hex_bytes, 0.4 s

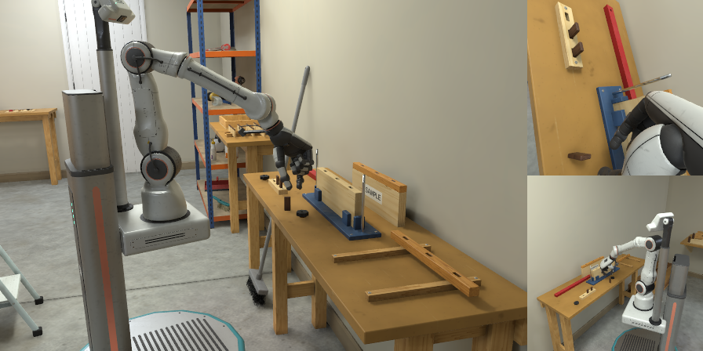R 97 417 1505, 14 92 -37, 68 18 71, 18, tips 22 37 176, 22 90 177, 9 62 104, -14 57 93, -30 55 84. Base. Camera 511, -1 25 97, 100 2 0

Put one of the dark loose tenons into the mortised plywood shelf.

8227D67E86AD93B4D8F197FA7AF8267F38A28328047FE8327FA7FE82A80B800819800800800
